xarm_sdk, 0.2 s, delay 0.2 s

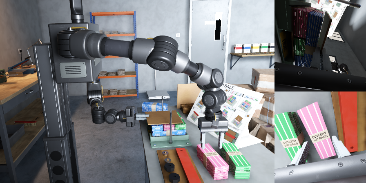R 637 -356 101, 0 0 -100, -100 4 0, 62. L 390 -13 103, 99 -17 0, 0 0 100, 3. Base. Camera 308 -1191 583, 2 96 -27, 100 -4 -3
right.set_servo_cartesian([636.6, -355.5, 101.0, -179.7, 0.0, -92.1])
right.set_gripper_position(477)
left.set_servo_cartesian([390.2, -13.4, 103.1, 90.0, 0.0, 80.2])
left.set_gripper_position(26)
base.move(0.0, 0.0, 0.0)

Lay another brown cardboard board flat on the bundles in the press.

right.set_servo_cartesian([636.5, -355.3, 101.2, -179.7, 0.0, -92.1])
left.set_servo_cartesian([389.9, -13.9, 93.6, 89.8, 0.0, 80.2])
left.set_gripper_position(3)
base.move(-0.1, 0.0, 0.0)
